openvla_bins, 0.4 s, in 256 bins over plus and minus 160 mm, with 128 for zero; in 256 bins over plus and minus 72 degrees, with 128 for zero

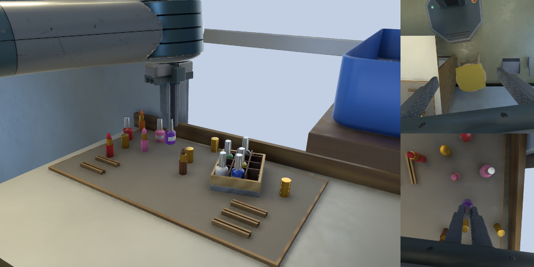R -83 -30 939, -2 93 37, 70 -24 67, 15. L -626 -207 733, -3 93 36, -92 -17 34, 128. Base. Camera 419, 3 -93 -36

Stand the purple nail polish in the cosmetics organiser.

178 126 75 128 128 128 0 128 128 128 128 128 128 255 128 128 128
